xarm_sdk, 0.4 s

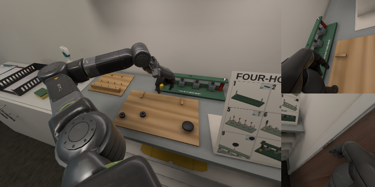R 347 -363 312, 0 0 -100, 100 0 0, 96, tips 15 -12 123, 21 106 124, 4 106 125, -13 107 122, -28 104 102. L 367 444 99, 1 2 -100, -99 16 -1, 27, tips 15 -18 125, 15 -76 125, 6 -44 74, -10 -40 66, -21 -39 60. Base. Head 62 39. Camera 72 76 491, 31 69 -66, 88 -47 -7
right.set_servo_cartesian([346.7, -362.6, 312.2, 180.0, -0.1, 90.0])
right.set_gripper_position(850)
right.move_thumb(15.0, -12.0, 123.1)
right.move_index(21.1, 105.6, 124.2)
right.move_middle(3.9, 106.2, 125.3)
right.move_ring(-12.5, 106.7, 121.6)
right.move_little(-28.2, 104.4, 102.2)
left.set_servo_cartesian([367.2, 444.0, 99.2, -179.6, 0.9, -99.2])
left.set_gripper_position(240)
left.move_thumb(15.3, -17.7, 124.6)
left.move_index(14.7, -76.0, 125.2)
left.move_middle(6.2, -43.7, 73.7)
left.move_ring(-10.0, -39.9, 66.4)
left.move_little(-21.1, -38.8, 59.9)
base.move(0.0, 0.0, 0.0)
head.move(62.2, 39.2)

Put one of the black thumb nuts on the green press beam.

right.set_servo_cartesian([346.3, -362.7, 311.9, 180.0, 0.0, 90.0])
left.set_servo_cartesian([308.3, 435.7, 88.0, -180.0, 0.2, -117.0])
left.set_gripper_position(243)
left.move_thumb(15.3, -17.6, 124.6)
left.move_index(14.6, -76.0, 125.2)
left.move_middle(6.7, -43.8, 74.1)
left.move_ring(-10.0, -40.0, 66.3)
left.move_little(-20.8, -38.7, 60.0)
base.move(-0.1, 0.1, 0.0)
head.move(62.0, 39.1)
